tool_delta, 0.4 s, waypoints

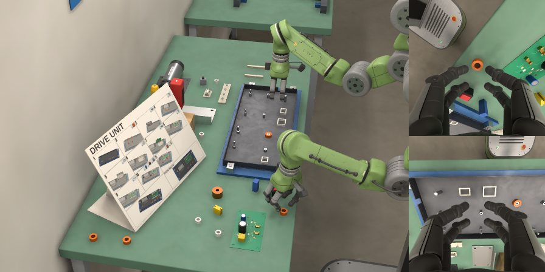R 256 1127 1727, 0 100 -1, -19 -1 -98, 27, tips 18 -21 147, 18 22 147, -18 21 146, -18 -21 146. L 221 1209 1239, -6 99 12, -88 0 -47, 29, tips 18 22 146, 18 -23 147, -18 -23 147, -18 23 147. Base. Camera 1246, -1 61 79, 100 2 0

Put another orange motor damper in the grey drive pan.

R500500500500500500501t501500500i500501500m500500500r500500500 L503500521500500500499t500499500i500500500m500500500r500500500 B500500500
